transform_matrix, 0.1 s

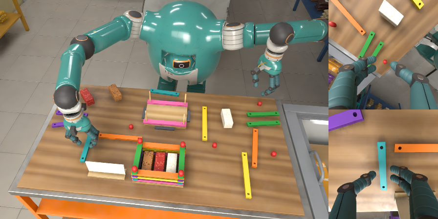R 674 -245 48, -1 2 -100, -18 98 2, 31, tips 0 -25 146, 12 23 147, -12 23 147. L 339 363 150, 1 0 -100, -70 -71 -1, 31, tips 0 25 146, 12 -24 147, -12 -24 147. Base. Camera 1143 159 839, -65 -15 -74, -23 97 0
right matrix: -0.984 -0.180 -0.005 0.674 -0.180 0.983 0.022 -0.245 0.001 0.022 -1.000 0.048; gripper: 0.031; thumb: 0.000 -0.025 0.146; index: 0.012 0.023 0.147; middle: -0.012 0.023 0.147
left matrix: 0.714 -0.700 0.009 0.339 -0.700 -0.714 0.005 0.363 0.003 -0.010 -1.000 0.150; gripper: 0.031; thumb: 0.000 0.025 0.146; index: 0.012 -0.024 0.147; middle: -0.012 -0.024 0.147
base: 0.000 0.000 0.000

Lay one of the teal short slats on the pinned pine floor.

right matrix: -0.984 -0.176 -0.005 0.672 -0.176 0.984 0.022 -0.247 0.001 0.022 -1.000 0.040; gripper: 0.022; thumb: 0.000 -0.020 0.146; index: 0.012 0.018 0.147; middle: -0.012 0.018 0.147
